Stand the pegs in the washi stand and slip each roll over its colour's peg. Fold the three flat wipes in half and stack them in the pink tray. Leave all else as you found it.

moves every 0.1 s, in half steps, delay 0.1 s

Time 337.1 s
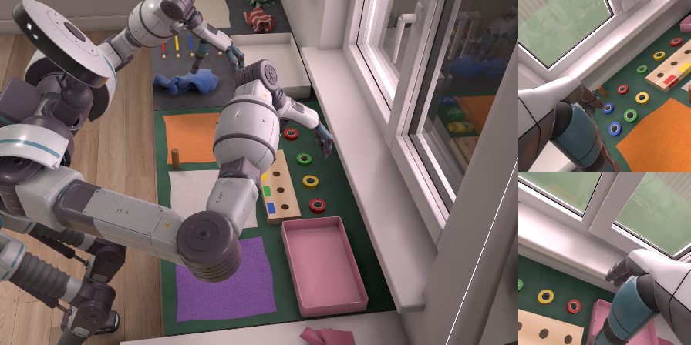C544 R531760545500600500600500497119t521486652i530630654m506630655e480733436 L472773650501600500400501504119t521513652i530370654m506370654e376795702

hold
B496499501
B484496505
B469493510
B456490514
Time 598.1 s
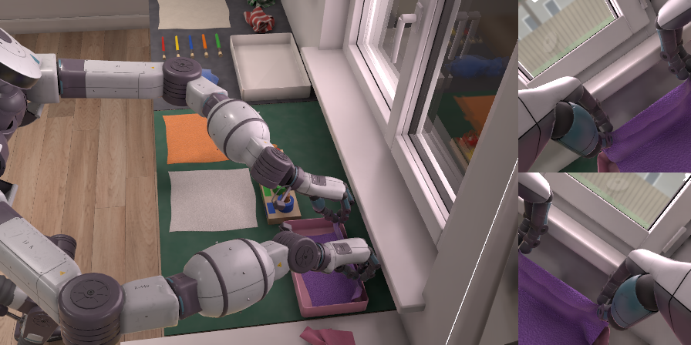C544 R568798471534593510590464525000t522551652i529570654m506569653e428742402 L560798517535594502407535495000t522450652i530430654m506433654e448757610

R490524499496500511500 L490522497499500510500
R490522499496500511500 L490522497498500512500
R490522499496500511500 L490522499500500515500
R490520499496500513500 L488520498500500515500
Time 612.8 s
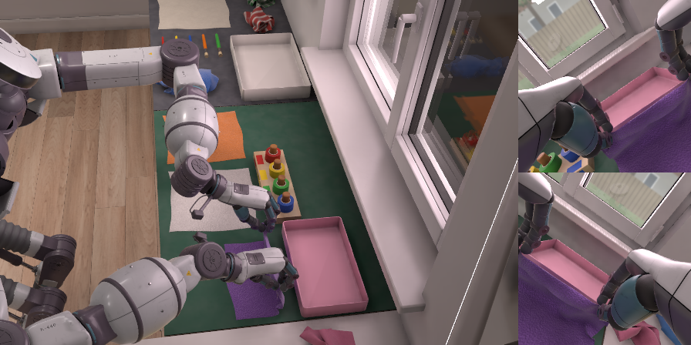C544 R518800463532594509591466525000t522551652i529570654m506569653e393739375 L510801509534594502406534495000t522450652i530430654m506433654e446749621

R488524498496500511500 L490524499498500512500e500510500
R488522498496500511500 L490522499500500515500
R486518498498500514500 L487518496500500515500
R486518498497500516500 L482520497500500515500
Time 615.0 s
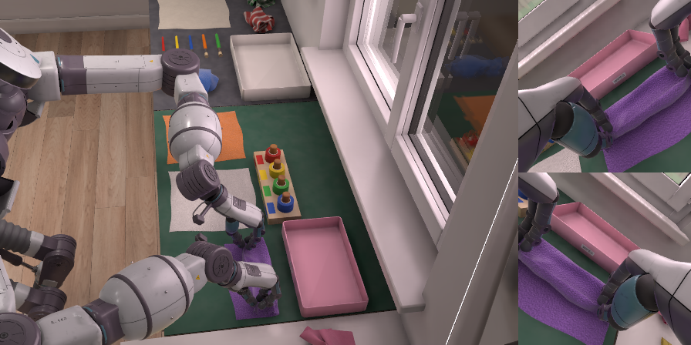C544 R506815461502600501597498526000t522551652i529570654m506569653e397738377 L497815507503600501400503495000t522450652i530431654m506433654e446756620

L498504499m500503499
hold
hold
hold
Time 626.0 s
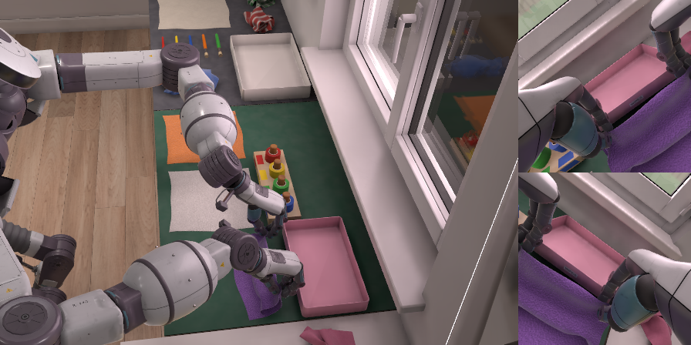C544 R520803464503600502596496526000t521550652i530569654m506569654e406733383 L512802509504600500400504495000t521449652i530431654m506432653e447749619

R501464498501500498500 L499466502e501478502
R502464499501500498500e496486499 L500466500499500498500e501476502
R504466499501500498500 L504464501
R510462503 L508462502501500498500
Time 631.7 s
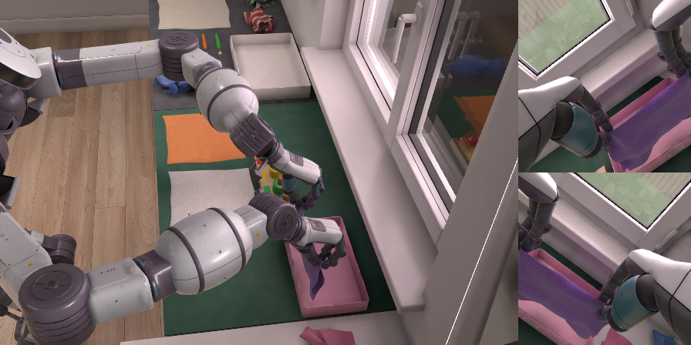C544 R542781467509600502596491527000t521550652i530569654m506569654e418725393 L533780513509600501401509495000t521449652i530431654m506432653e448738614

R496528499 L496530501
R498530501 L498530499
R498530499 L498528499
R500526500 L500526500e499508502
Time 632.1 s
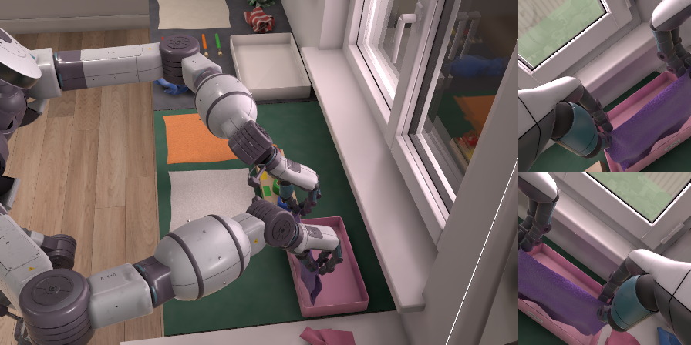C544 R541787467509600502596491527000t521550652i530569654m506569654e418728393 L533786513509600501401509495000t521449652i530431654m506432653e448741615

R504520501 L502522501
R506516502 L506518502
R506516500 L506516502
R504516499 L504516501
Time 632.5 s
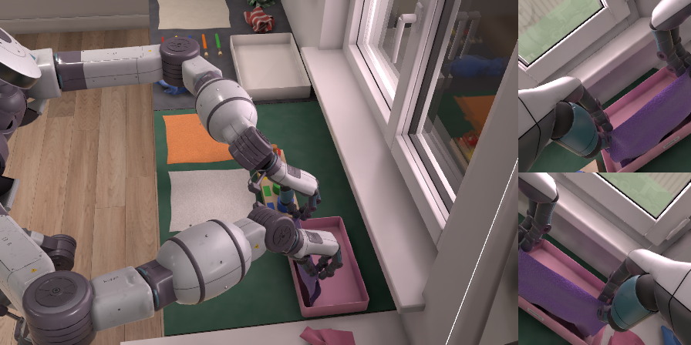C544 R542791467509600503596491527000t521550652i530569654m506569654e419729393 L533791513509600501401509495000t521449652i530431654m506432653e448743615

R502516501 L502516499
R500516500 L500516500
R498514499e500498500 L500514500
R498510499 L499510502
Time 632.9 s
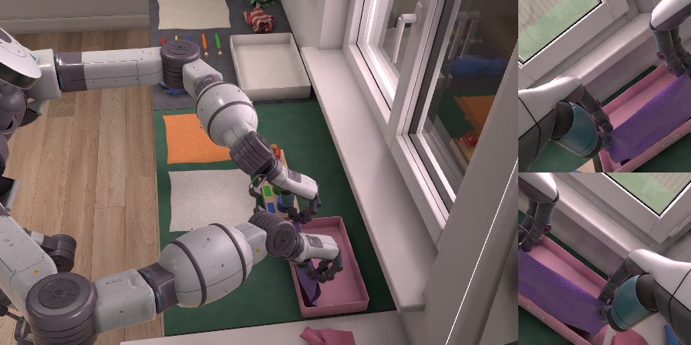C544 R542794467509600502596491527000t521550652i530569654m506569654e419730394 L534794513509600501401509495000t521449652i530431654m506432653e448745615

hold
hold
hold
hold
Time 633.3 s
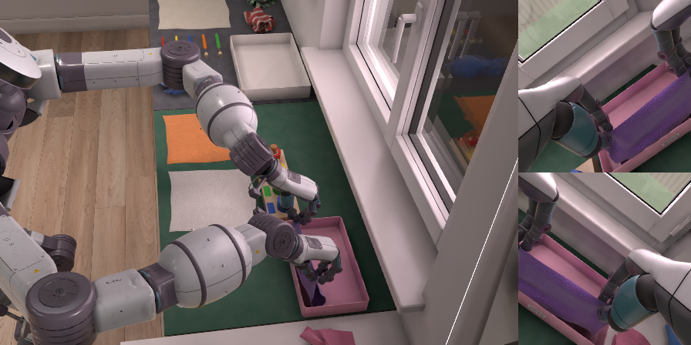C544 R542795467509600502596491527000t521550652i530569654m506569654e419730394 L534794513509600501401509495000t521449652i530431654m506432653e448745615

hold
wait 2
R508500500 L506498500
R514500502499500502500 L513498500499500502500
R518502503 L518500501
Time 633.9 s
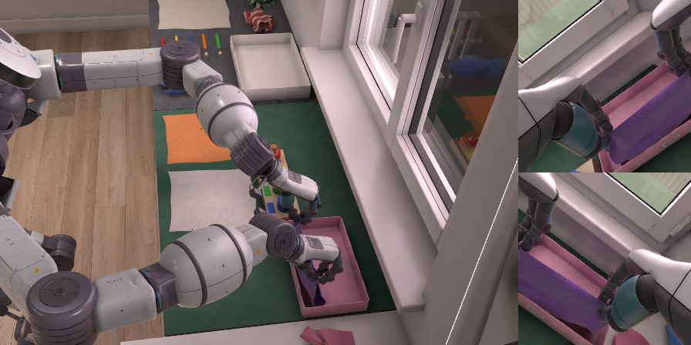C544 R543795467508600502596491527000t521550652i530569654m506569654e420730395 L535794513509600501401509495000t521449652i530431654m506432653e448745614

R520502504499500502500 L518500503499500502500
R518504501499500502500 L518500503e502494492
R516506503 L518504503
R516508501 L516508503
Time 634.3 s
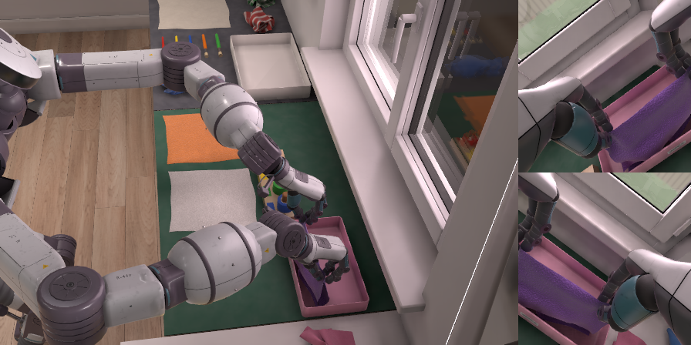C544 R547796468507600502596493527000t521550652i530569654m506569654e423731398 L539795514508600501400508495000t521449652i530431654m506432653e448745612

R516510501 L516510503
R516510503 L514510502500500500500
R513508504 L511508504
L506504502
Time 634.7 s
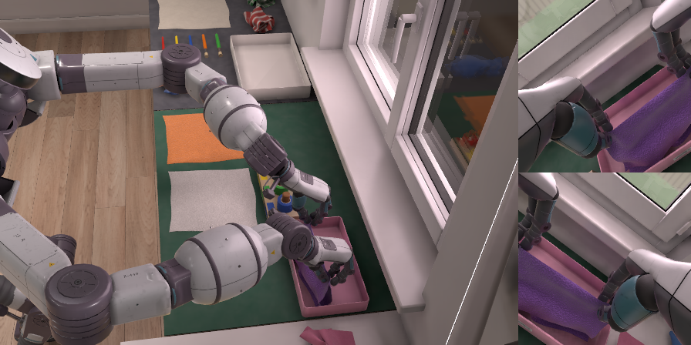C544 R551798469507600502596493527000t521550652i530569654m506569654e426732400 L542797514507600501400507495000t521449652i530431654m506432653e449746611

L502502501
hold
R501500498
hold
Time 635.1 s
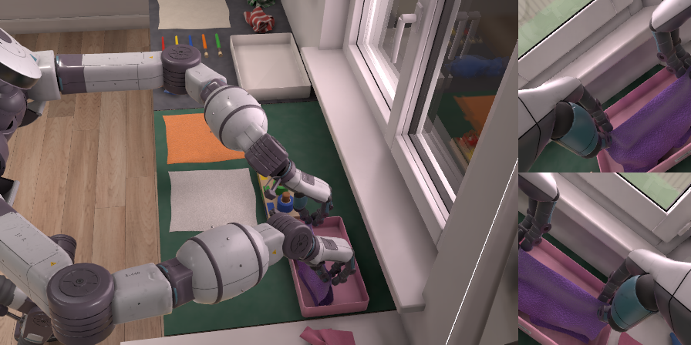C544 R551798469507600502596493527000t521550652i530569654m506569654e426732400 L542797514508600501400508495000t521449652i530431654m506432653e449746611

hold
hold
R498498499 L494492498
R496496499 L490486497
R494492498 L487482496
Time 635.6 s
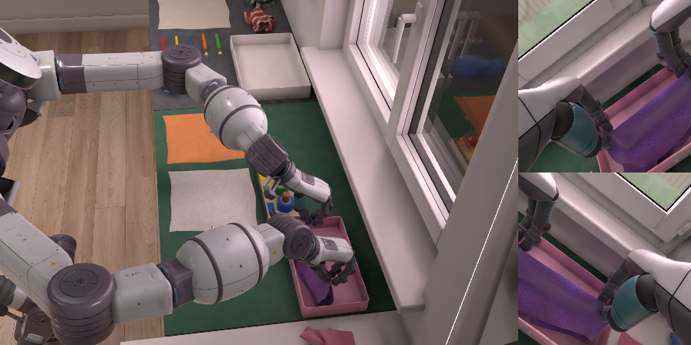C544 R551798469507600502596493527000t521550652i530569654m506569654e425732400 L542796514508600501400508495000t521449652i530431654m506432653e449746611

R494490498 L485482495499500502500
R494490498 L485480495
R494490498 L484478497
R496490501e498488499 L489478496e499482504
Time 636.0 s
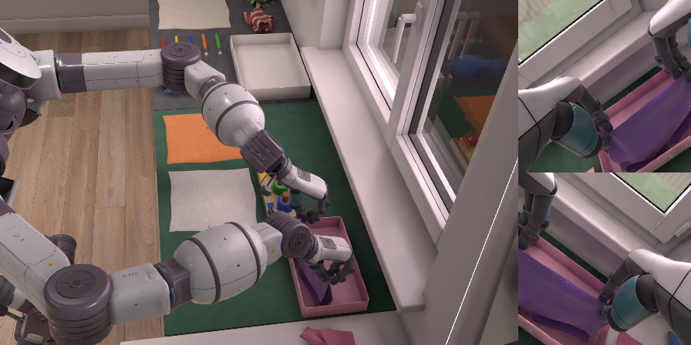C544 R549796468507600502596493527000t521550652i530569654m506569654e424731399 L538792513507600501400507495000t521449652i530431654m506432653e448744612

R498490501 L492478498
R498490499 L494478498
R499492498 L496482499
R498492499 L502486499
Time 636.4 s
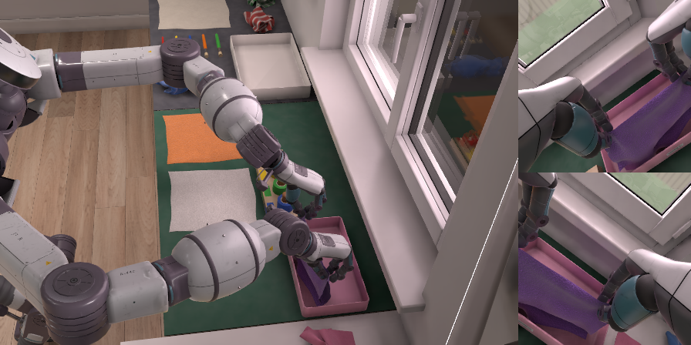C544 R549794468507600502596493527000t521550652i530569654m506569654e424730399 L536787513507600501400507495000t521449652i530431654m506432653e448741612

R498492499 L508490500
R502492501 L514496502
R504496501 L518500503
R504502501 L518506503
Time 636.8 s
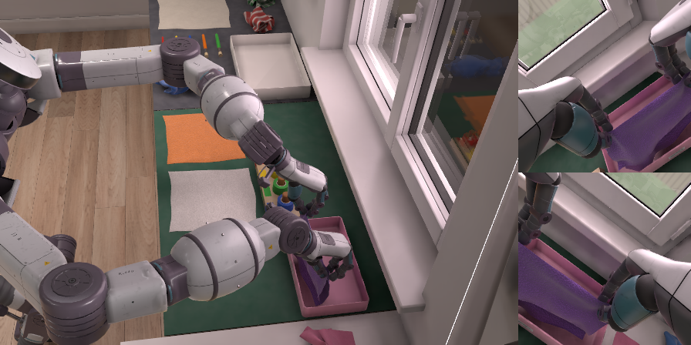C544 R549792468507600502596493527000t521550652i530569654m506569654e424729399 L538786513507600501400507495000t521449652i530431654m506432653e449741611

R502506499 L513510504
R498506499 L506514502
R494504498 L498518499
R494504498 L494518500
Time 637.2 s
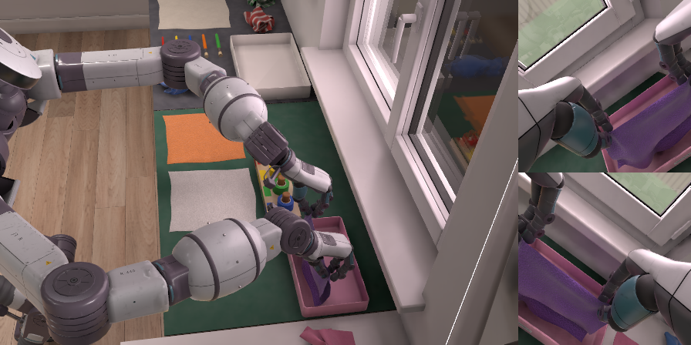C544 R549793468507600502596493527000t521550652i530569654m506569654e424730398 L541788513507600501400507495000t521449652i530431654m506432653e449743611

R494504498 L494516500e498502506
hold
L498502499
hold
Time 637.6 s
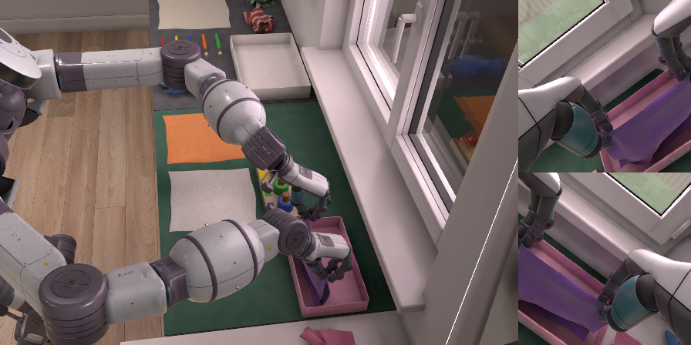C544 R548793468507600502596493527000t521550652i530569654m506569654e423730398 L540791513507600501400507495000t521449652i530431654m506432653e449743611

hold
hold
hold
hold
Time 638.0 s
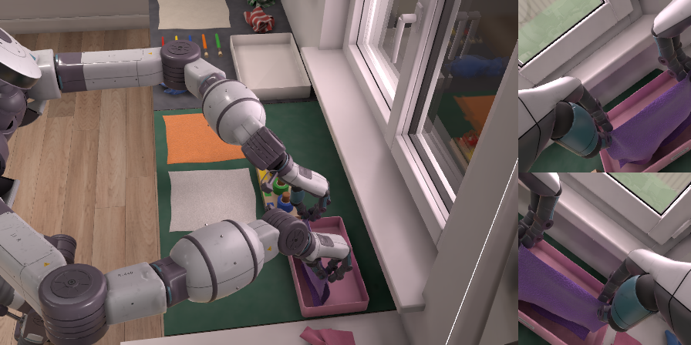C544 R548793468507600502596493527000t521550652i530569654m506569654e423730398 L540791513507600501400507495000t521449652i530431654m506432653e449743611

hold
R496504501 L496506501
R490510499 L493512502
R488514498499500502500 L491516501
R492514500 L494516500501500498500
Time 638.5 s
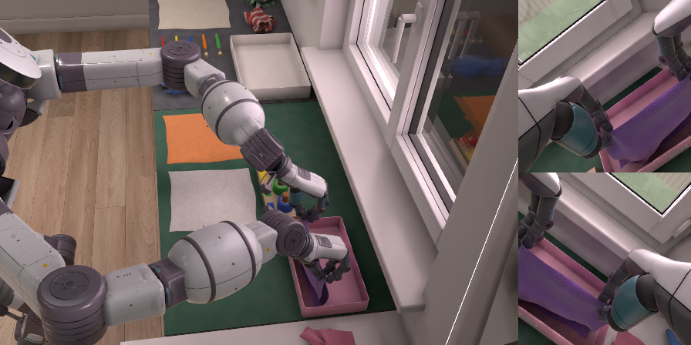C544 R546795468507600502596493527000t521550652i530569654m506569654e423730397 L538793514507600500400507495000t521449652i530431654m506432653e448744612

R501512502 L501516502
R511510504 L511514504
R518508503 L518510503
R518508503 L518510503
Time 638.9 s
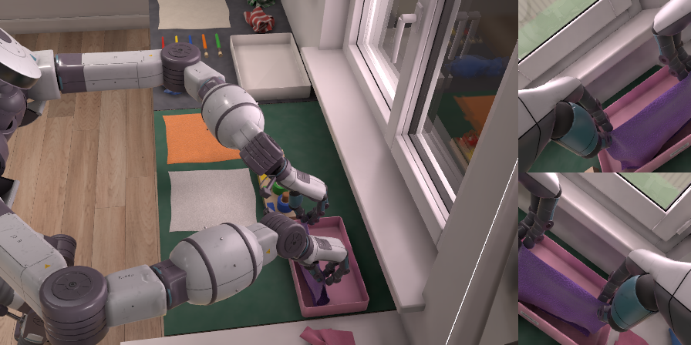C544 R548797468506600502596494527000t521550652i530569654m506569654e424731399 L540795514508600501400508494000t521449652i530431654m506432653e448746612

R518510503501500498500 L518512503
R516514503 L516516503
R513518504501500496500e510502509 L516518503499500496500
R516520503 L516520503
